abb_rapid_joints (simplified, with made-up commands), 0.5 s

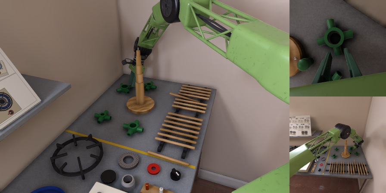R joints 2 77 56 26 51 -110, 1109 53 25, -1 35 -94, 100 1 0, 36. Torso joints 871. Base. Camera 24 465 688, 76 -35 -54, -43 -90 -3
MoveAbsJ [1.7,77.0,55.9,26.4,51.2,-109.6], v10, fine, tool0;
g_MoveTo 36.0;
Set_torso [871.0];
Set_base [0.0,0.0,0.0];

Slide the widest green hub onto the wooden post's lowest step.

MoveAbsJ [1.3,78.3,55.4,26.7,50.3,-109.8], v50, fine, tool0;
Set_base [0.1,-0.2,0.0];
